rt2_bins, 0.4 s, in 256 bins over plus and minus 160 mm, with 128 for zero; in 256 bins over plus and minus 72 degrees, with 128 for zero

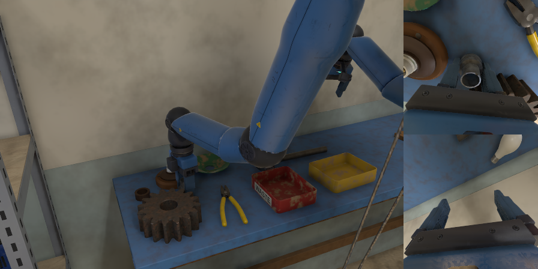R 615 -216 210, 42 0 -91, 24 96 11, 94. L 521 349 23, 0 0 -100, -99 -15 0, 44. Base. Camera -358 586 595, 87 -30 -40, -35 -93 -7

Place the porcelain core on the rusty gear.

0 128 128 128 128 128 128 0 128 128 128 128 128 128 96 128 128 128
